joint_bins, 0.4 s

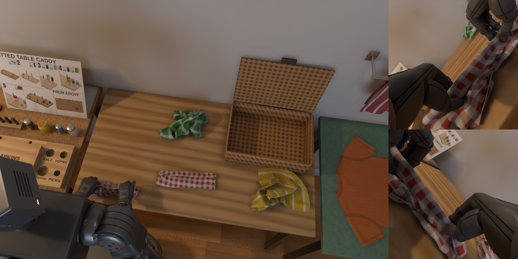R joints -21 26 -45 105 -65 -39 78, 317 -86 22, 42 0 -91, 89 21 41, 0, tips 13 29 104, 18 42 105, 3 42 105, -10 39 102, -23 62 92. L joints -19 23 -49 103 -65 -41 74, 313 53 20, 42 0 -91, -87 27 -41, 3, tips 13 -25 105, 18 -42 105, 3 -39 105, -10 -40 102, -23 -40 92. Torso joints 855. Base. Camera -51 -435 1420, 45 6 -89, 15 -99 1

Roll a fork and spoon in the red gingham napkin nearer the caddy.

128 128 128 127 128 128 128 1 128 130 127 128 127 128 128 128 128 128 128 128 128 128 128 128 128 128 127 128 128 128 1 128 128 128 128 128 128 128 128 128 128 128 128 128 128 128 128 128 128 128
